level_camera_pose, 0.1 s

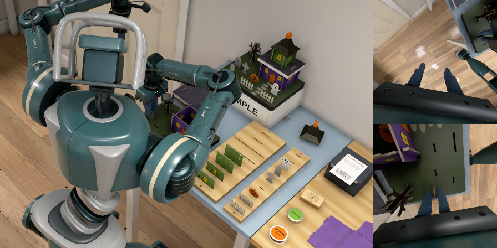R -10 1278 1323, 0 100 0, -70 0 -72, 16. L -128 1122 1506, 0 100 -1, -1 -1 -100, 48. Base. Camera 1320, 6 71 70, 100 -9 0
R497819581500600500430500428016 L468780627500600499499499400048 B500500500

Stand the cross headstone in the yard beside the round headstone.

R499811580500600500431500428016
